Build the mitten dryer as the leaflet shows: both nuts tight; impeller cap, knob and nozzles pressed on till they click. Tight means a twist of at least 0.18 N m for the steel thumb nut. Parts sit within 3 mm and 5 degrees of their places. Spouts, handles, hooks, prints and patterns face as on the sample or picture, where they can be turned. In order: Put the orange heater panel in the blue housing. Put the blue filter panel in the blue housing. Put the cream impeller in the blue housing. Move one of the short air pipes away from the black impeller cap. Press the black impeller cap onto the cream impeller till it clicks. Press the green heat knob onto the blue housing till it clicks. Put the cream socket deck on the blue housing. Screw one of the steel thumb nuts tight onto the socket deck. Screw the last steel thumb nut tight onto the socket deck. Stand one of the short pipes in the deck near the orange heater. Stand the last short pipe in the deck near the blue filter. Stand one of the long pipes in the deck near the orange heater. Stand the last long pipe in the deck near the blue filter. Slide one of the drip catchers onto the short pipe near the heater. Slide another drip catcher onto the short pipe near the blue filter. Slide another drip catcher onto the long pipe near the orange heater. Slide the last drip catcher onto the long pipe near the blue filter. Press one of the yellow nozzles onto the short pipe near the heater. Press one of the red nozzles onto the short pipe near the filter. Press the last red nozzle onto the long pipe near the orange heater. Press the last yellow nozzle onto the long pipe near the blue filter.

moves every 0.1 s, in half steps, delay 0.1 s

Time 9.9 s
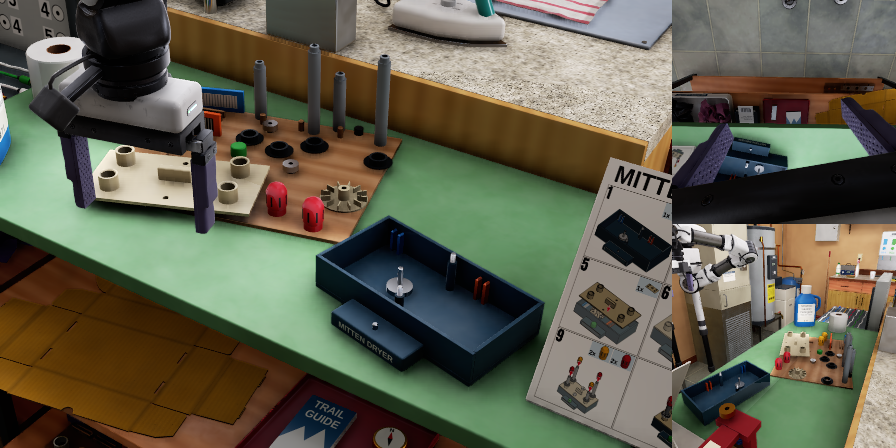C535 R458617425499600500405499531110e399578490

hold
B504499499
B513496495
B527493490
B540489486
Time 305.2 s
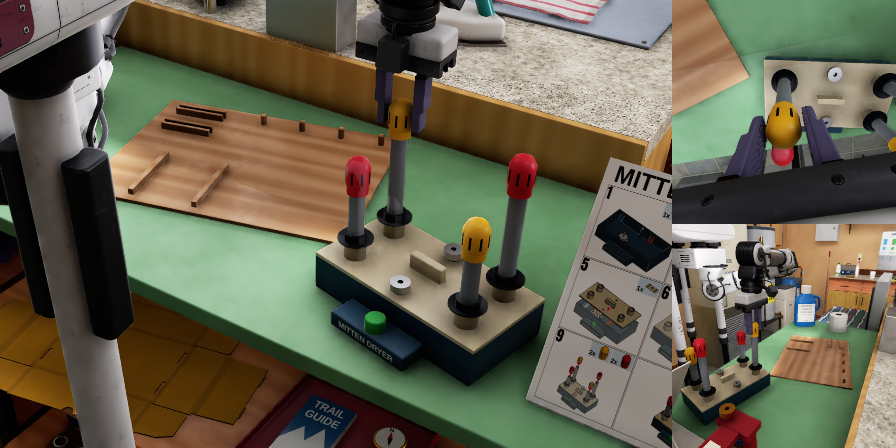C535 R522634504499600499586501449044e439587537

hold
hold
R500490500
R500474500
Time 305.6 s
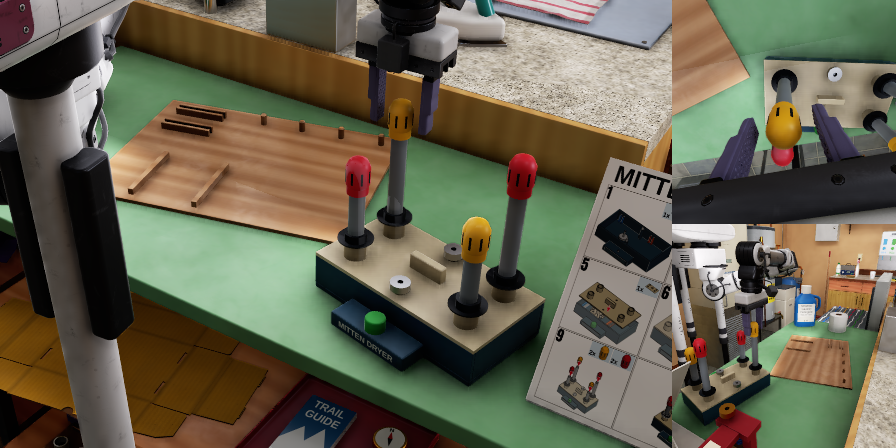C535 R522634504499600499586501449056e439587537

R499452499
R500432497
R494418495501500499500
R484414491
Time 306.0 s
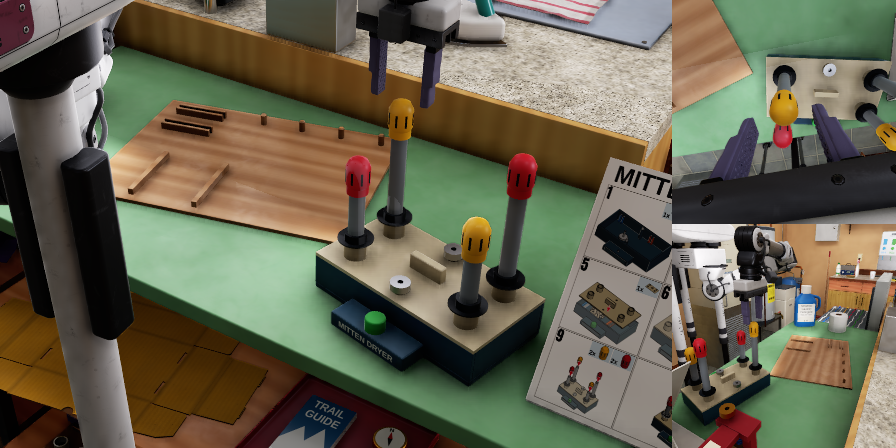C535 R522623504499600500586501449056e439583536

R469420483e482468487
R456428477e477474490
R455442476
R463458481
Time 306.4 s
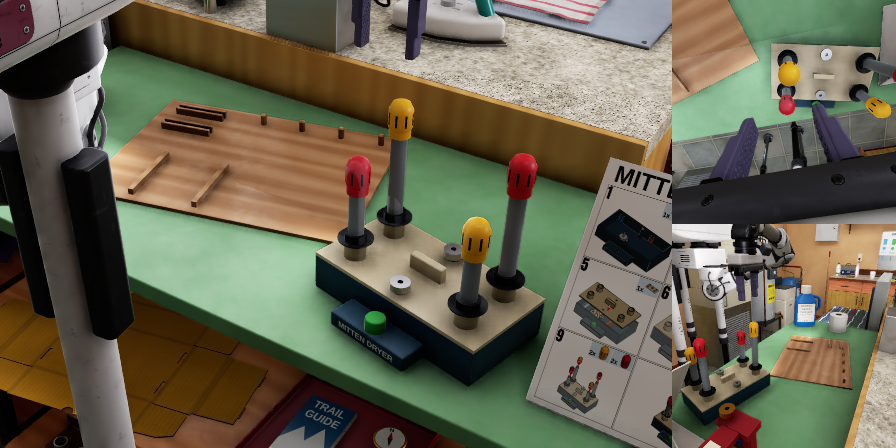C535 R515607500500600500586500449056e436576533

R477476487
R491490495
hold
hold
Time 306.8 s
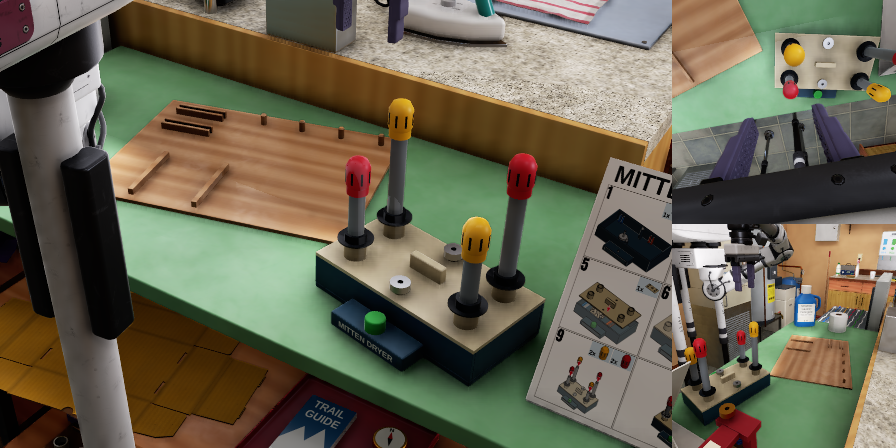C535 R511602498500600500586501449056e432573532

hold
hold
hold
hold
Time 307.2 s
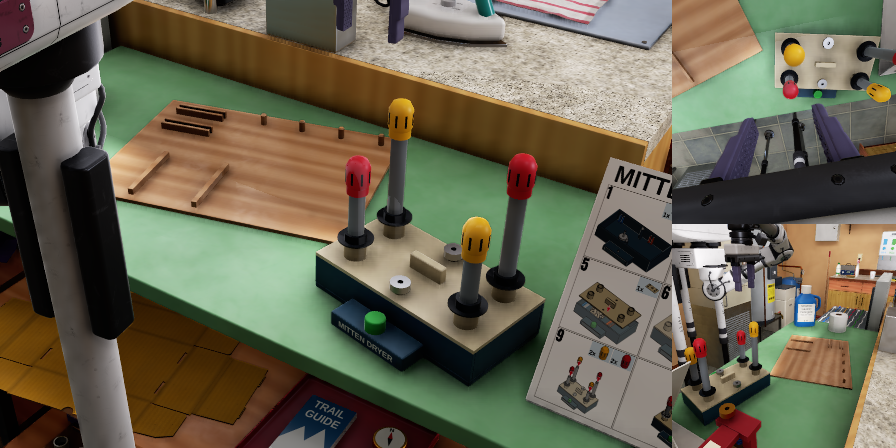C535 R511602498499600500586501449056e433573532

hold
hold
hold
hold
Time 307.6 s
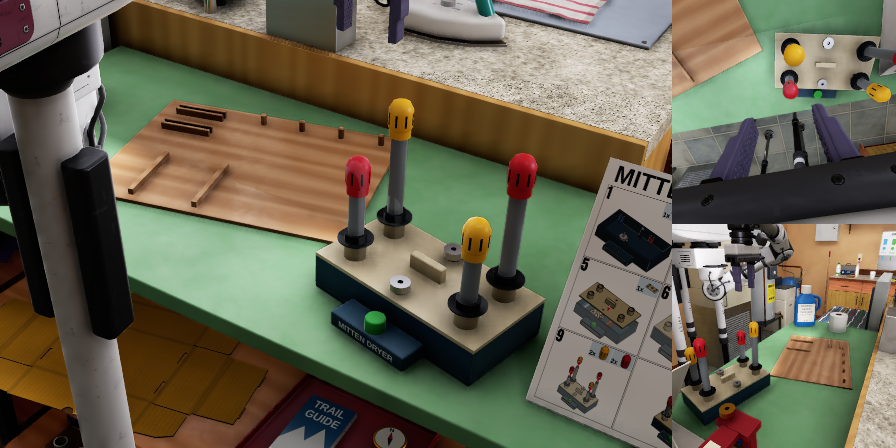C535 R511602498499600500586501449056e433573532

done
